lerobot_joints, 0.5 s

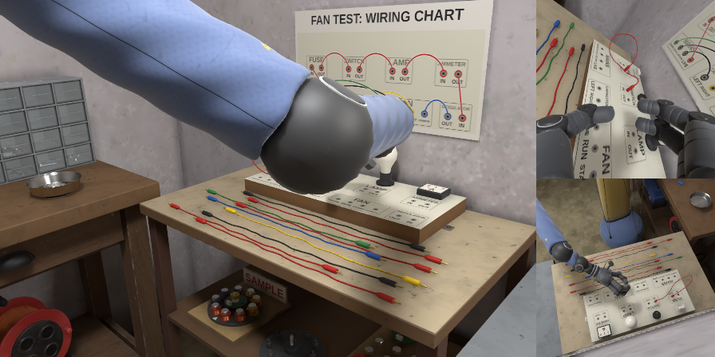R joints 34 51 -43 80 -35 11 93, 934 -344 133, 59 66 -47, 76 -25 60, 31, tips 0 -27 158, 15 26 160, -15 26 160. Torso joints 915. Base. Camera -96 -907 496, 75 58 -32, 60 -80 -4
{"j1.pos": 34.2, "j2.pos": 50.7, "j3.pos": -42.9, "j4.pos": 80.0, "j5.pos": -34.7, "j6.pos": 11.3, "j7.pos": 92.5, "grip.pos": 20, "thumb_x.pos": 0.0, "thumb_y.pos": -27.3, "thumb_z.pos": 158.2, "index_x.pos": 15.2, "index_y.pos": 25.8, "index_z.pos": 160.1, "middle_x.pos": -15.2, "middle_y.pos": 25.9, "middle_z.pos": 160.0, "t1.pos": 915.3, "forward.pos": 0.0, "left.pos": 0.0, "turn_left.pos": 0.0}

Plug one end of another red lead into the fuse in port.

{"j1.pos": 53.1, "j2.pos": 53.6, "j3.pos": -60.9, "j4.pos": 65.7, "j5.pos": -57.7, "j6.pos": 22.2, "j7.pos": 60.3, "grip.pos": 20, "thumb_x.pos": 0.0, "thumb_y.pos": -27.3, "thumb_z.pos": 158.3, "index_x.pos": 15.2, "index_y.pos": 25.2, "index_z.pos": 159.9, "middle_x.pos": -15.2, "middle_y.pos": 25.9, "middle_z.pos": 159.9, "t1.pos": 915.3, "forward.pos": 0.0, "left.pos": -0.1, "turn_left.pos": 0.0}
